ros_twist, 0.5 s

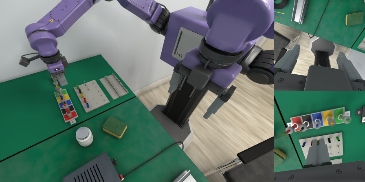R 599 -341 150, -1 0 -100, -17 -98 0, 4. L 431 137 340, 0 0 -100, 0 -100 0, 94. Base. Camera 692 182 600, -51 -44 -74, -71 70 7

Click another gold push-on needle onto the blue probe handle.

right_twist: {linear: {x: 0.023, y: -0.005, z: -0.006}, angular: {x: 0.00, y: 0.00, z: 0.00}}
right_gripper: {position: 0.000}
left_twist: {linear: {x: 0.000, y: 0.000, z: 0.000}, angular: {x: 0.00, y: 0.00, z: 0.00}}
left_gripper: {position: 0.094}
cmd_vel: {linear: {x: 0.000, y: 0.000}, angular: {z: 0.000}}
